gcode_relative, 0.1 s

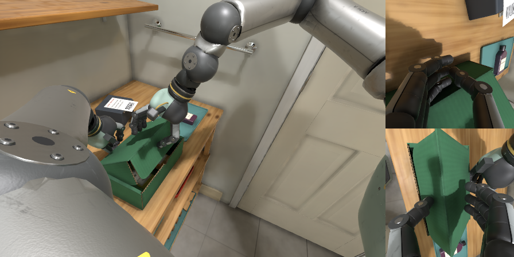R 564 -131 176, 39 23 -89, 91 3 41, 54, tips 0 -37 145, 23 34 147, 0 34 147, -23 34 147. L 706 -139 72, 10 -55 -83, -14 -83 54, 0, tips 0 8 145, 23 -4 146, 0 -7 148, -23 -3 146. Base. Camera 327 171 522, 28 -72 -63, -88 -45 13

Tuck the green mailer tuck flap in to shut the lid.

T1 G91 G1 X-2.3 Y-0.3 Z-11.6 A0.0 B0.0 C0.0 S52.2
